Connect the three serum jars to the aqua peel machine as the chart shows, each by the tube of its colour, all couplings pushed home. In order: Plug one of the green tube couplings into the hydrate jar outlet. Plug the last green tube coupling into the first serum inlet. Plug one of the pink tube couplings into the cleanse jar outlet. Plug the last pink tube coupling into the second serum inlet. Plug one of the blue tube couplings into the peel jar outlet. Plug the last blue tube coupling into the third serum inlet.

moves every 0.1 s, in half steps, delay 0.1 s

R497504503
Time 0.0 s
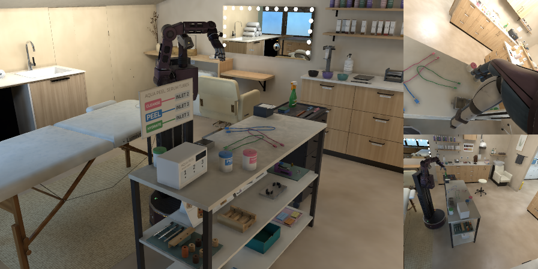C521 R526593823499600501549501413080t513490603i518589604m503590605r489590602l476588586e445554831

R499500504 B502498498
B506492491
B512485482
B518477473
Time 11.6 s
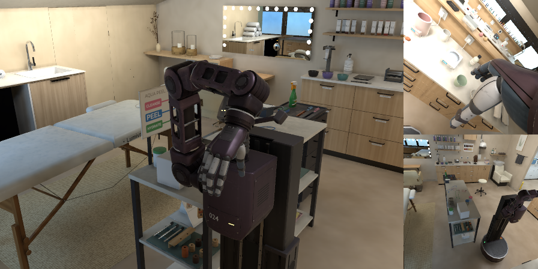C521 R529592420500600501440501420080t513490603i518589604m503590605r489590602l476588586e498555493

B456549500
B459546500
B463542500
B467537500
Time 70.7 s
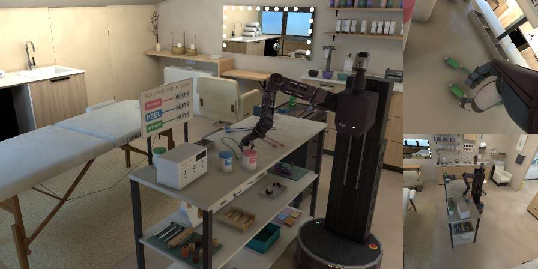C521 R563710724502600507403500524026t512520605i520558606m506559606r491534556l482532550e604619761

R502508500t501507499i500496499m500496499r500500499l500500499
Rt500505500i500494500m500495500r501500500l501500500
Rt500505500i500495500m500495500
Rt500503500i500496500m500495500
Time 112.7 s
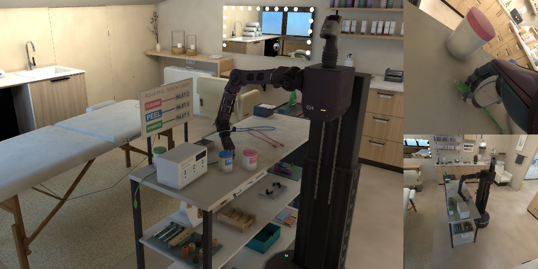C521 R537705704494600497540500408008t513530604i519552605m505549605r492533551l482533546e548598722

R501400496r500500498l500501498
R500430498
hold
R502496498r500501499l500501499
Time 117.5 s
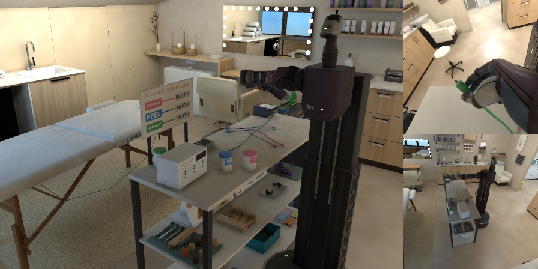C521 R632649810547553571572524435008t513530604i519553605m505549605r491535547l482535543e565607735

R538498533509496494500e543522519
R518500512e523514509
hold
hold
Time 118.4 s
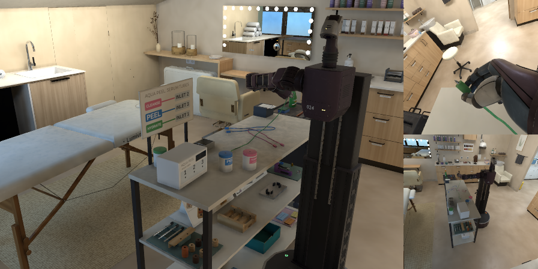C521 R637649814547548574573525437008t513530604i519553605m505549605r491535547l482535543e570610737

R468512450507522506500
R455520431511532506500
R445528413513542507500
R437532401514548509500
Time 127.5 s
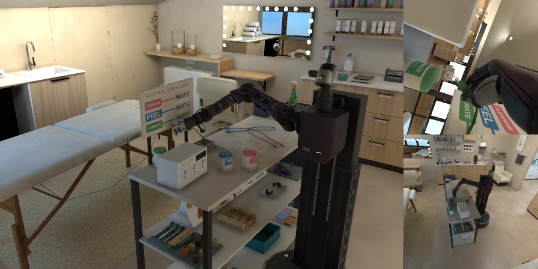C521 R460670705403522494503487401008t514530604i519553605m505549605r491535547l482535543e560629732

R425512457522502541500
R439512462515502528500
R451510469509500514500
R466508476
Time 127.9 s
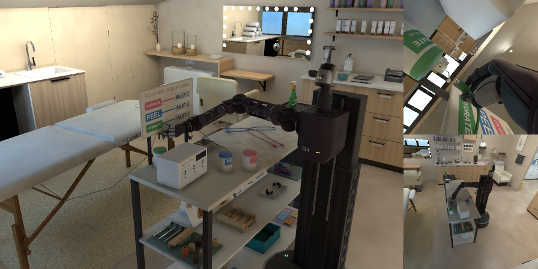C521 R447671698400503496504498400008t514530604i519553605m505549605r491535547l482535543e550640725

R479504485502500502500
R491500492
R499500496
hold
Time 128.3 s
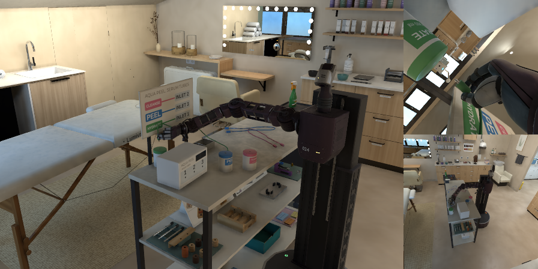C521 R444672696400502496504499400008t514530604i519553605m505549605r491535547l482535543e548643722

hold
hold
hold
hold
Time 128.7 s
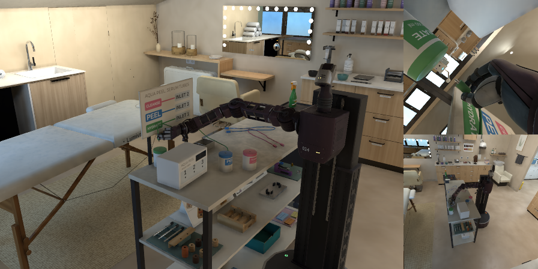C521 R444672696400502496504499400008t514530604i519553605m505549605r491535547l482535543e548643722

R502500498
R502510498502502502500
R504524499503502505500
R507536497505500505500
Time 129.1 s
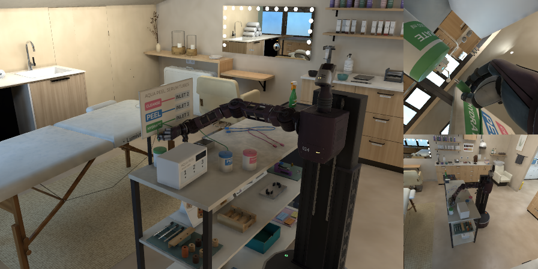C521 R444674696400500497503499400008t514530604i519553605m505549605r491535547l482535543e548644722

R506540499505500505500
R504532499
R502522498
R502510498
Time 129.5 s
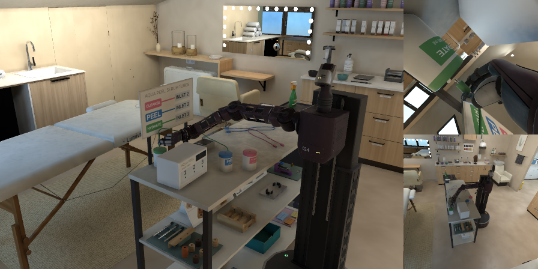C521 R445681696400498497503502400008t514530604i519553605m505549605r491535547l482535543e546646720

hold
hold
R503502497
R501504496
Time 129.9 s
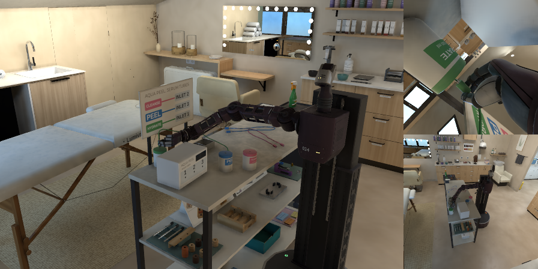C521 R445682696400498497503502400008t514530604i519553605m505549605r491535547l482535543e546647720

R501504496
R503502497
R502504498
R502508498
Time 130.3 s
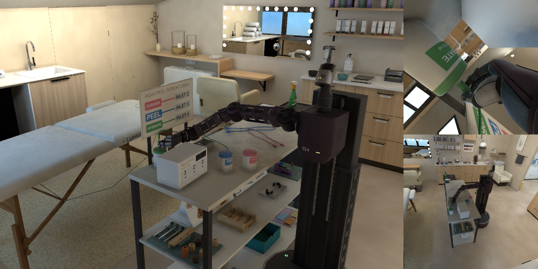C521 R445683696400498497503502400008t514530604i519553605m505549605r491535547l482535543e546647719

R502512498
R505512497
R505512497
R503514497
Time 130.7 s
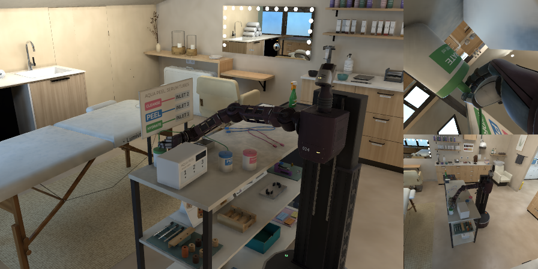C521 R445684696400498497503501400007t513531604i519553605m505549605r491535547l482535543e545648719

hold
hold
R502510498
hold
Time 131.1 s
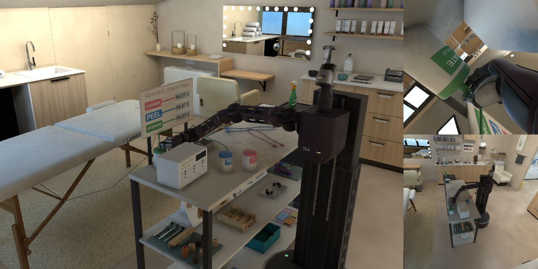C521 R445684696400497497503501400008t512531604i519553605m505549605r491535547l482535543e545649718

hold
hold
hold
R501520496
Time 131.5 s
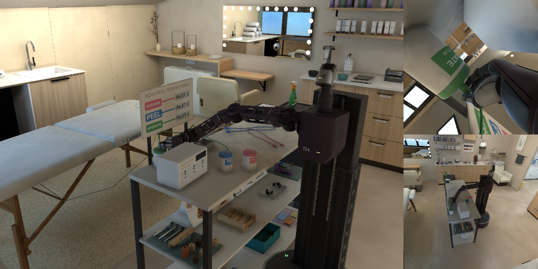C521 R445684696400497497503501400008t512531604i519553605m505549605r491535547l482535543e545649718

R500530498
hold
R498518498
hold
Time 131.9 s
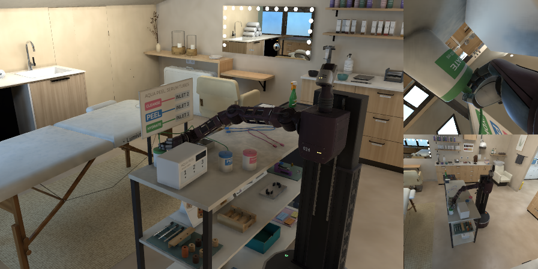C521 R445686696400497497503501400008t511531604i519553605m504550605r491535547l482535543e544650717

hold
hold
hold
R500506498t503515494i500492497m500492496r500501500
R503498497t501505498i500497499m500497499
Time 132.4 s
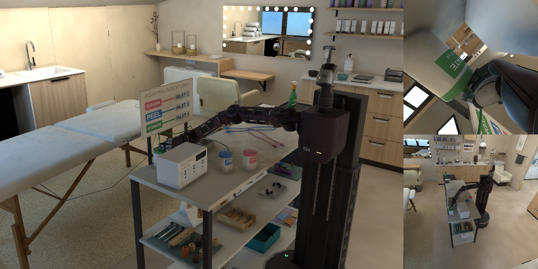C521 R445686696400497497503501400008t511531604i519553605m504550605r491535547l482535543e544650717

R503498497t500499500i500501500m500501500r500499500
R502498498t500497500i499503500m500503500r500499500
Rt499495500i499505500m500505500
R507496497t500491500i500508500m500509500r500500503l500499503
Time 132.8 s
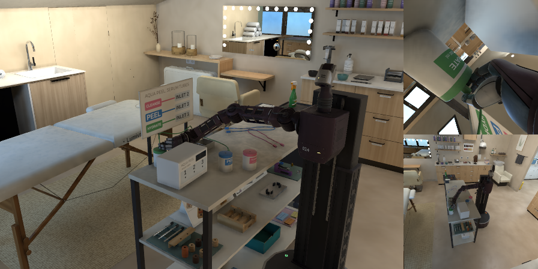C521 R445686696400498497503502400012t511528604i519555605m504552605r491535547l482535543e545649718

R517494497t501492500i501504500m501507500r500499503
R531486498t501495500i501500500m501504500r500499506l501498505
R545464499l500500503
R555442500l500500503
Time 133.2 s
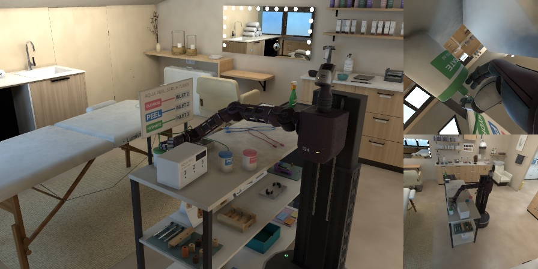C521 R449684696400498497503502400026t512521604i520560605m505559605r491534552l482533547e548643723

R551434499r500500502
R537442498r500500502
R519466498l501500501
hold
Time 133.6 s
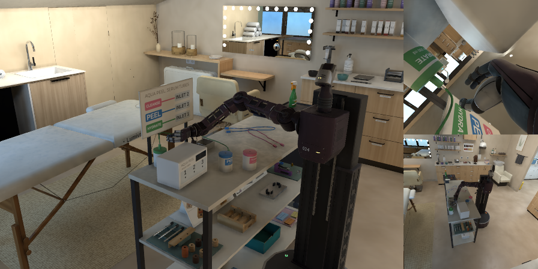C521 R458673696400498498502502400026t512520604i520558605m505559605r491534555l481534549e556633729

hold
Rl500499501
hold
R502496498
R502486498e500492500
